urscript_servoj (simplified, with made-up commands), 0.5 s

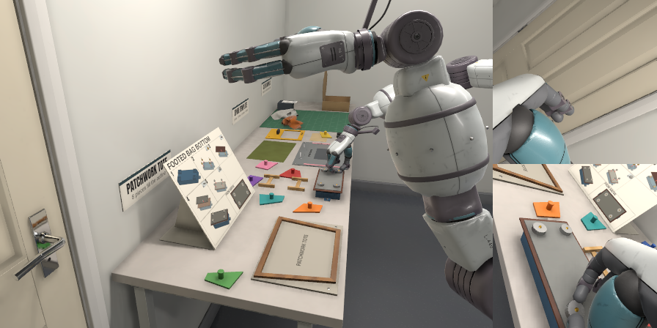R joints 101 72 -102 93 106 -34 -34, 691 -440 48, -1 0 -100, 74 67 -1, 7, tips 24 38 133, 28 75 135, 9 55 79. L joints 69 24 2 114 11 -81 107, 839 366 588, 89 -45 -9, -43 -88 19, 119, tips 21 14 152, 30 -130 154, 6 -130 154. Torso joints 483. Base. Camera 672 1017 636, 26 -89 -36, -96 -28 -1
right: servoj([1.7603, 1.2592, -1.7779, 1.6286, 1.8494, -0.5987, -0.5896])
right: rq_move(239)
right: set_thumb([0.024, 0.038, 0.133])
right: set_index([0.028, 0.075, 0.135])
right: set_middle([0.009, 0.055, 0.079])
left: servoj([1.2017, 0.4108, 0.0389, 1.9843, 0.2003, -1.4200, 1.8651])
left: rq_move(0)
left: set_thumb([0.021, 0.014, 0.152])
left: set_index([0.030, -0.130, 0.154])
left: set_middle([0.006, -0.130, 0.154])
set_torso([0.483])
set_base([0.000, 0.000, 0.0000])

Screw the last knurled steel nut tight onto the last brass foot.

right: servoj([1.7475, 1.2963, -1.7858, 1.7782, 1.1445, -0.5646, 0.4372])
right: rq_move(255)
right: set_thumb([0.026, 0.056, 0.124])
right: set_index([0.031, 0.056, 0.125])
right: set_middle([0.009, 0.056, 0.078])
left: servoj([1.2007, 0.4101, 0.0376, 1.9839, 0.1983, -1.4200, 1.8656])
left: set_thumb([0.021, 0.013, 0.152])
set_base([0.000, 0.000, -0.0001])
